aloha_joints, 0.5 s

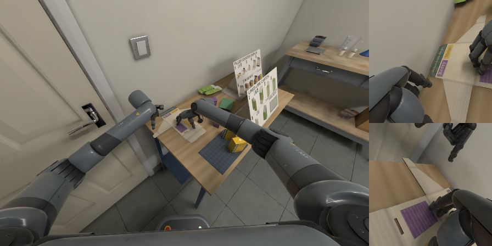R joints 54 28 -57 63 81 -49 -37, 662 -37 18, 2 1 -100, 37 93 1, 95, tips 17 -10 123, 29 103 125, 6 102 124, -18 103 121. L joints 37 37 -40 96 32 -79 48, 631 150 104, -15 -2 -99, -99 -1 15, 71, tips 17 13 122, 29 -104 124, 6 -44 75, -13 -40 67. Torso joints 687. Base. Camera 127 -4 639, 66 -3 -75, -4 -100 0
[0.640, 0.639, -0.704, 1.673, 0.550, -1.374, 0.835, 0.73, 0.017, 0.013, 0.122, 0.029, -0.104, 0.124, 0.006, -0.044, 0.075, -0.013, -0.040, 0.067, 0.937, 0.481, -0.989, 1.107, 1.420, -0.860, -0.647, 0.99, 0.017, -0.010, 0.123, 0.029, 0.103, 0.125, 0.006, 0.102, 0.124, -0.018, 0.103, 0.121, 0.687, 0.000, 0.000, 0.000]

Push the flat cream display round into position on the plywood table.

[0.641, 0.639, -0.703, 1.669, 0.552, -1.372, 0.833, 0.74, 0.017, 0.013, 0.122, 0.029, -0.106, 0.124, 0.006, -0.044, 0.075, -0.013, -0.040, 0.066, 0.878, 0.498, -1.068, 1.308, 1.144, -0.796, -0.223, 1.00, 0.017, -0.009, 0.123, 0.028, 0.102, 0.125, 0.006, 0.104, 0.125, -0.017, 0.103, 0.121, 0.686, 0.000, 0.000, 0.000]
